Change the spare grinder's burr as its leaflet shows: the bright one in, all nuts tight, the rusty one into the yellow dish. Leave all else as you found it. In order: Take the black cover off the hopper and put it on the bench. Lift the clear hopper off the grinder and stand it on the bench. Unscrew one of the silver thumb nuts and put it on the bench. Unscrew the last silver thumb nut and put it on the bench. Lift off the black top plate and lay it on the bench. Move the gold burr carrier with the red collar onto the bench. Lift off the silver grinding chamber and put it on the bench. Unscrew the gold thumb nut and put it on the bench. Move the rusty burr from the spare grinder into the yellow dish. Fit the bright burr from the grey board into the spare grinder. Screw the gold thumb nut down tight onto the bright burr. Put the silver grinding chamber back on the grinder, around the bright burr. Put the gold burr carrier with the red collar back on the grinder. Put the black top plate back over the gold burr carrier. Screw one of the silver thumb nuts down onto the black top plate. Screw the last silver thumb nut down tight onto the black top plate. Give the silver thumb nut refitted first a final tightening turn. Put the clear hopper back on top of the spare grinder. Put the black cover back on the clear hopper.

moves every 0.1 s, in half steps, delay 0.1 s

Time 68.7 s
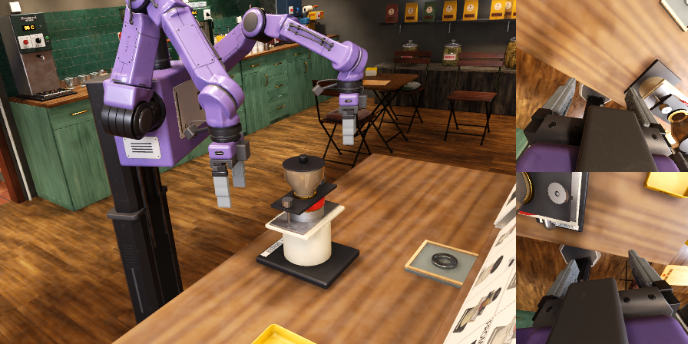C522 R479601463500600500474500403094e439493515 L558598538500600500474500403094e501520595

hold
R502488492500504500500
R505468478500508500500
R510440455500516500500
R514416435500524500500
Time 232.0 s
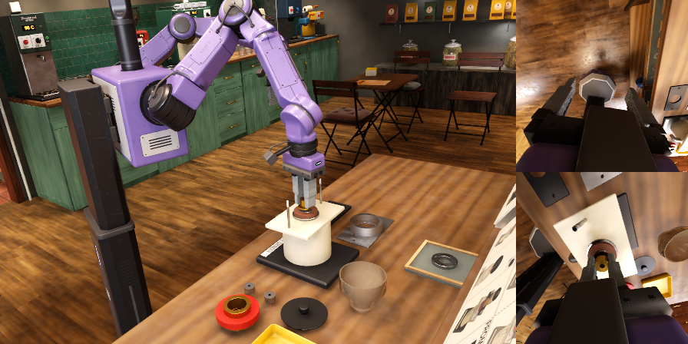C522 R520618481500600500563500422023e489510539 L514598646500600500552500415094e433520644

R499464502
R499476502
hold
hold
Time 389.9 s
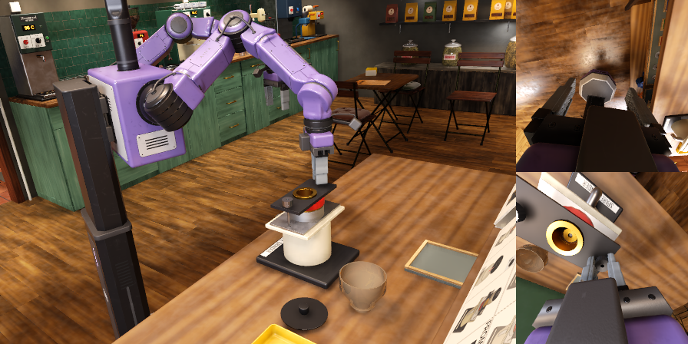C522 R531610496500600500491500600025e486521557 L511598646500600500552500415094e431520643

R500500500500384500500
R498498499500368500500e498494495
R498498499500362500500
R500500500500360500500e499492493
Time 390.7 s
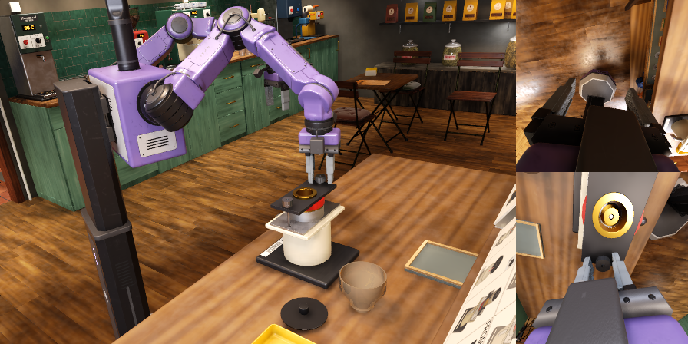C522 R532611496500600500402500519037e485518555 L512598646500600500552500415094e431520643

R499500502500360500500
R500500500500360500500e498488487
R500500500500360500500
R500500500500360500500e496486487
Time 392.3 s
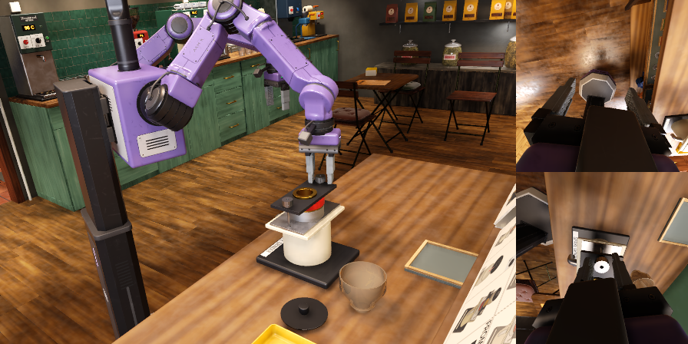C522 R532611496500600500598500478037e481506541 L512598646500600500552500415094e431520643

R500500500501402498500
hold
hold
R500498500500494500463
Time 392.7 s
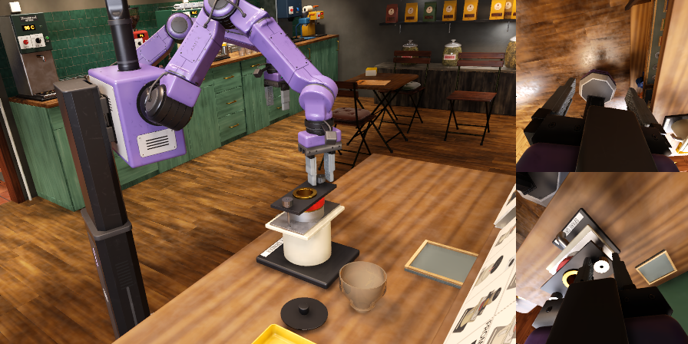C522 R532611496500600500593500536037e480503536 L512598646500600500552500415094e431520643

hold
hold
hold
hold
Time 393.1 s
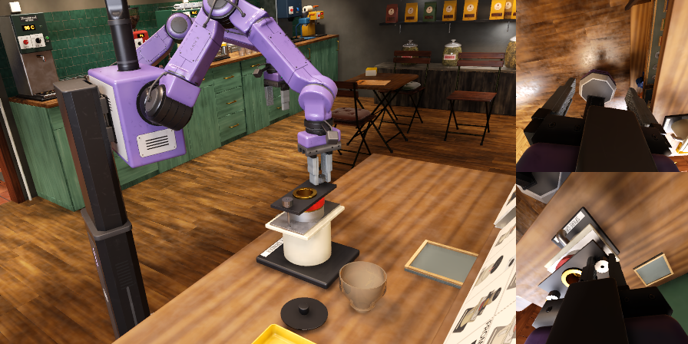C522 R531611496500600500592500539024e480503536 L512598646500600500552500415094e431520643

hold
R502500501500546500500
R502500501500592500500e509518534
R502500501500630500500
R502500501500644500500e513530548
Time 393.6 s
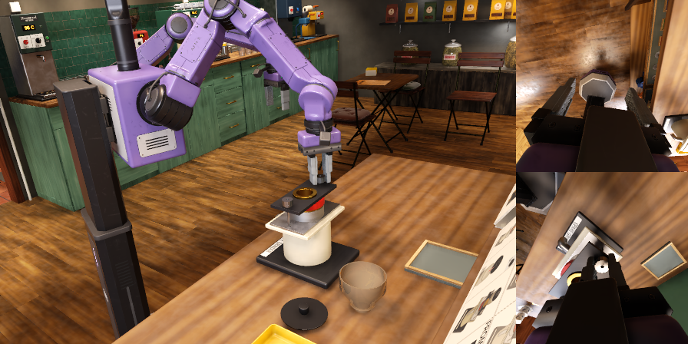C522 R531611496500600501599500512024e480504537 L512598646500600500552500415094e431520643

R502500501500648500500
R502500501500650500500
R502500501499650502500e510528537
R502500501500650500500
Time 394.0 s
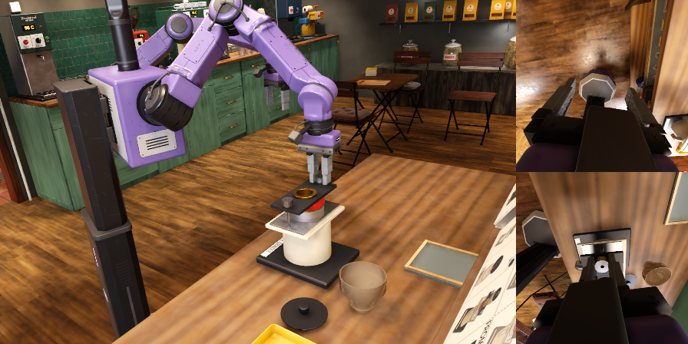C522 R531611496500600500577500436024e482508544 L512598646500600500552500415094e431520643

R502500501500650500500e510528532
R502500501500650500500
R502500501500648500500e509524525
R502500501500648500500
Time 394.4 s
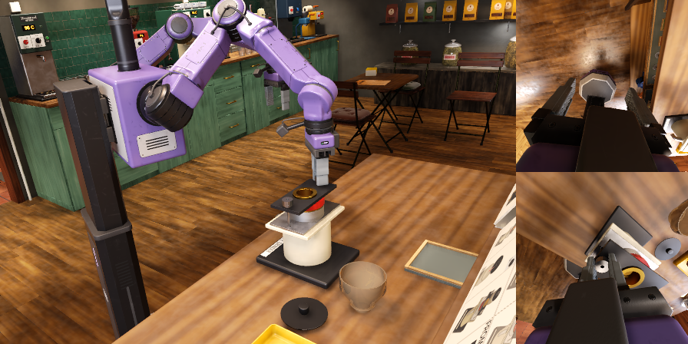C522 R531611496500600500504500400024e483512549 L512598646500600500552500415094e431520643

R502500501502648501500e508522520
R502500501502650501500
R502500501502650501500e507520517
R502500501500650500500
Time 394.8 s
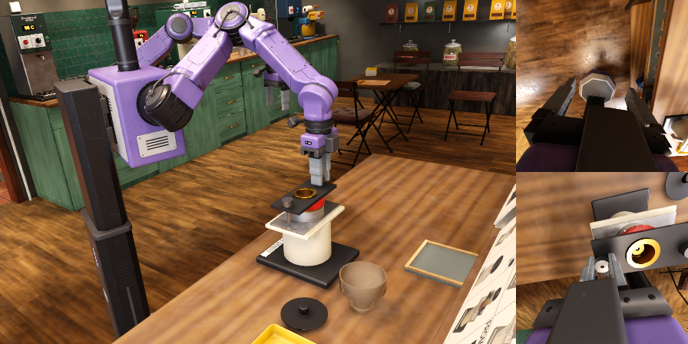C522 R531611496500600500429500429024e484516553 L512598646500600500552500415094e431520643

R502500501500648500500e503514515
R502500501500650500500
R502500501500650500500e504514513
R502500501500650500500
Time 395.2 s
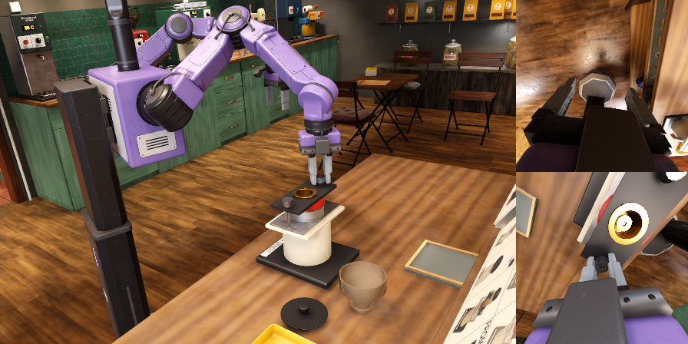C522 R531611495500600500400500504024e485518555 L512598646500600500552500415094e431520643

R502500501500648500500e502514513
R502500501500648500500
R502500501500648500500e502512510
R504500502500642500500
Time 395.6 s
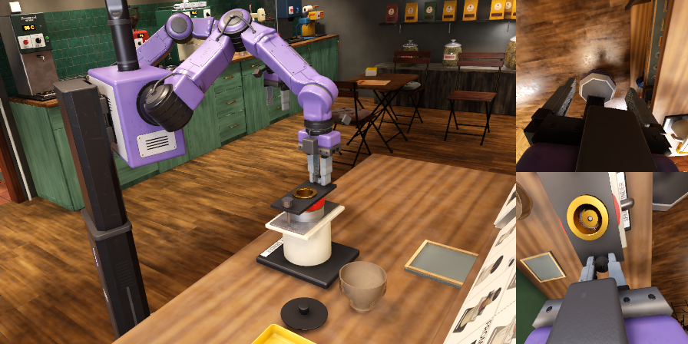C522 R531611496500600500435500576024e486520556 L512598646500600500552500415094e431520643

R504500502500604500500
R504500502500552500512
R504498502500480500500e502502501
R502500501500422500500
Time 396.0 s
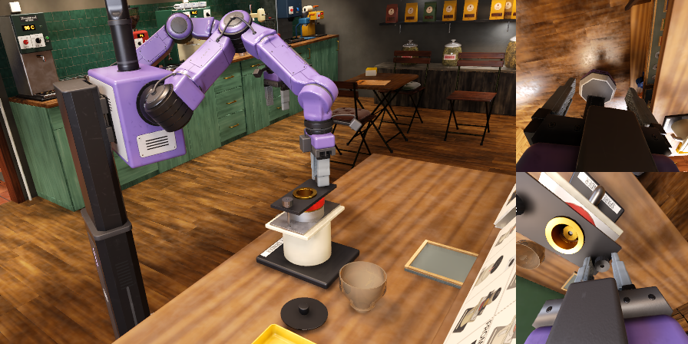C522 R532611496500600500482500598036e486521557 L512598646500600500552500415094e431520643

R498500499500384500500e499496497
R498500499500368500500
R498500499500362500500e498492495
R498500499500360500500
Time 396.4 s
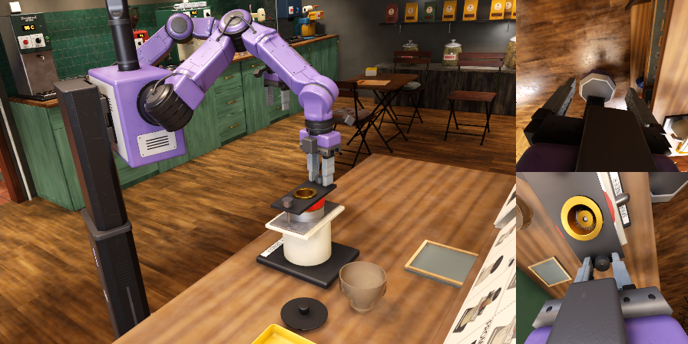C522 R532611496500600500430500571036e486520557 L512598646500600500552500415094e431520643

R500500500500360500500e497490492
R500500500500360500500
R499498502500360500500e497490492
R499498502500360500500
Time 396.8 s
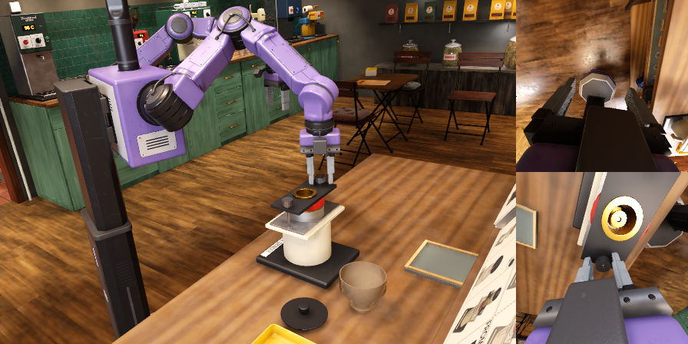C522 R532611496500600500400500501036e485519555 L512598646500600500552500415094e431520643

R500498500500360500500e496490491
R498500499500360500500
R500500500500360500500e498488487
R500500500500360500500
